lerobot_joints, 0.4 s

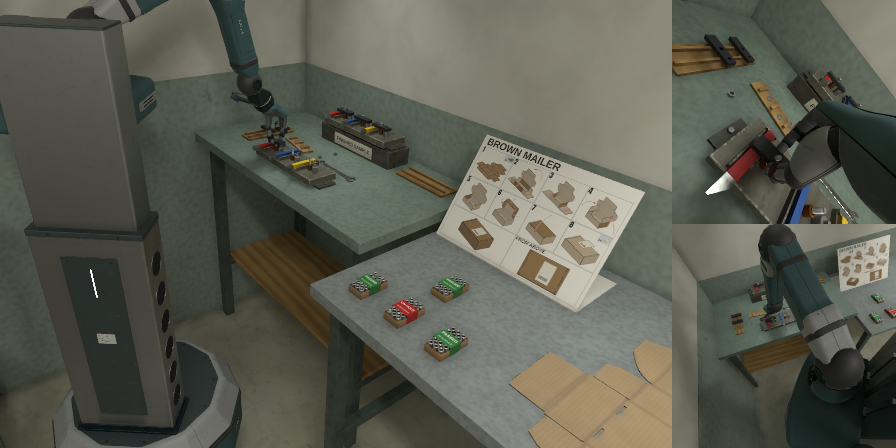R joints 42 56 108 -21 -2, 473 -359 920, -2 -2 -100, 76 -65 0, 9, tips 16 29 124, 15 61 125, 6 45 62. Torso joints 820. Base. Camera -1150 -571 1536, 87 0 -50, 3 -100 4
{"j1.pos": 42.4, "j2.pos": 56.4, "j3.pos": 108.0, "j4.pos": -21.4, "j5.pos": -2.3, "grip.pos": 9, "thumb_x.pos": 15.9, "thumb_y.pos": 29.1, "thumb_z.pos": 124.0, "index_x.pos": 15.5, "index_y.pos": 61.0, "index_z.pos": 125.0, "middle_x.pos": 6.1, "middle_y.pos": 45.2, "middle_z.pos": 62.4, "t1.pos": 819.7, "forward.pos": 0.0, "left.pos": 0.0, "turn_left.pos": 0.0}

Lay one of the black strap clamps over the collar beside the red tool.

{"j1.pos": 42.4, "j2.pos": 57.0, "j3.pos": 107.7, "j4.pos": -21.8, "j5.pos": -2.3, "grip.pos": 0, "thumb_x.pos": 17.8, "thumb_y.pos": 44.1, "thumb_z.pos": 119.9, "index_x.pos": 17.8, "index_y.pos": 47.8, "index_z.pos": 120.4, "middle_x.pos": 6.0, "middle_y.pos": 45.3, "middle_z.pos": 62.3, "t1.pos": 819.7, "forward.pos": -0.1, "left.pos": 0.0, "turn_left.pos": 0.0}
